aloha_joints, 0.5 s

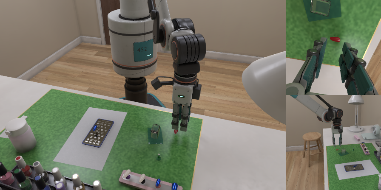R joints 14 60 133 1 90 -58, 756 -171 57, 0 2 -100, -70 71 1, 34. Torso joints 104. Camera 1172 -507 545, -73 35 -59, 44 90 -2
[0.240, 1.040, 2.313, 0.022, 1.569, -1.019, 0.29, 0.104]

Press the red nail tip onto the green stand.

[0.232, 1.064, 2.323, 0.013, 1.577, -1.009, 0.29, 0.104]
